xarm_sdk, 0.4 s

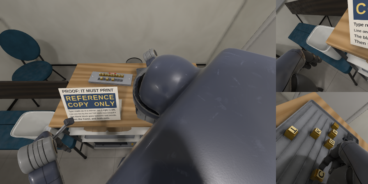R 177 -665 27, 0 0 -100, -82 -58 0, 12, tips 15 28 124, 16 66 125, 7 44 74, -10 40 66, -22 39 59. L 428 4 97, 0 0 -100, -100 0 0, 96, tips 15 12 123, 21 -106 124, 4 -106 125, -13 -107 122, -28 -104 102. Base. Head -62 54. Camera 66 -67 639, 27 -52 -81, -88 -47 0
right.set_servo_cartesian([176.6, -665.3, 27.3, -180.0, 0.2, -54.7])
right.set_gripper_position(109)
right.move_thumb(15.1, 27.8, 123.8)
right.move_index(15.6, 66.1, 125.1)
right.move_middle(6.7, 44.0, 73.9)
right.move_ring(-9.7, 39.7, 66.0)
right.move_little(-21.5, 39.5, 59.4)
left.set_servo_cartesian([428.4, 3.6, 97.0, 179.9, 0.1, -90.0])
left.set_gripper_position(850)
left.move_thumb(15.0, 12.0, 123.1)
left.move_index(21.1, -105.7, 124.2)
left.move_middle(4.0, -106.2, 125.3)
left.move_ring(-12.6, -106.9, 121.5)
left.move_little(-28.2, -104.4, 102.2)
base.move(0.0, 0.0, 0.0)
head.move(-62.1, 54.0)

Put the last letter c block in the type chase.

right.set_servo_cartesian([176.5, -665.6, 27.3, -180.0, 0.2, -54.7])
right.set_gripper_position(58)
right.move_thumb(15.2, 30.5, 124.3)
right.move_index(15.6, 60.8, 125.1)
right.move_middle(6.6, 44.0, 74.1)
right.move_ring(-9.8, 39.6, 65.4)
right.move_little(-21.3, 39.5, 59.4)
left.set_servo_cartesian([428.4, 3.4, 97.0, 179.8, 0.1, -90.0])
base.move(0.2, 0.1, 0.0)
head.move(-61.9, 54.0)
